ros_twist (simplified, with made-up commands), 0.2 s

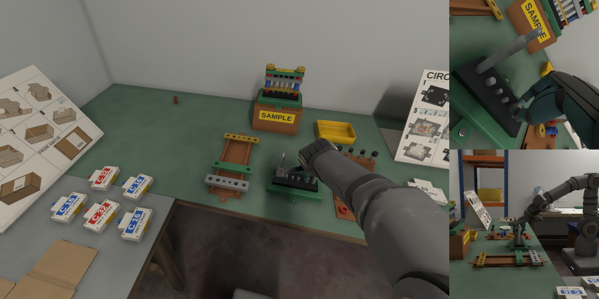R 468 36 854, 3 -21 -98, 100 0 3, 2, tips 13 29 105, 13 49 106, 6 37 56. Base. Camera 20 178 1345, 71 17 -69, 23 -97 0

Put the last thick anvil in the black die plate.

twist: {linear: {x: 0.000, y: -0.001, z: -0.004}, angular: {x: 0.00, y: 0.00, z: 0.00}}
gripper: {position: 0.000}
thumb: {thumb_x: 0.000, thumb_y: 0.000, thumb_z: 0.000}
index: {index_x: 0.000, index_y: 0.000, index_z: 0.000}
middle: {middle_x: 0.000, middle_y: 0.000, middle_z: 0.000}
cmd_vel: {linear: {x: 0.000, y: 0.000}, angular: {z: 0.00}}
